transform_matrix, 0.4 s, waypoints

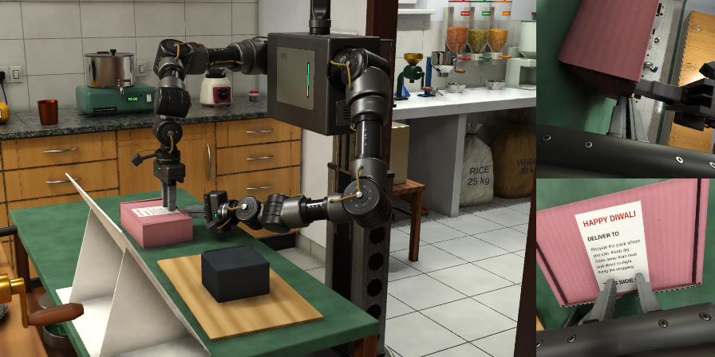R 538 11 76, 1 0 -100, 3 -100 0, 30. L 496 52 61, 53 -84 -14, 7 -12 99, 3. Base. Camera 1121 1677 618, -46 -85 -26, -88 47 0
right matrix: 1.000 0.030 0.011 0.538 0.030 -1.000 0.000 0.011 0.011 0.001 -1.000 0.076; gripper: 0.030
left matrix: 0.847 0.070 0.527 0.496 0.532 -0.118 -0.839 0.052 0.003 0.991 -0.137 0.061; gripper: 0.003
base: 0.000 0.000 0.000

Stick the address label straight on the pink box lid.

right matrix: 0.994 0.030 0.107 0.525 0.030 -1.000 0.003 -0.033 0.107 0.000 -0.994 0.148; gripper: 0.079
left matrix: 0.847 0.071 0.527 0.472 0.532 -0.118 -0.838 0.073 0.002 0.991 -0.137 0.113; gripper: 0.006
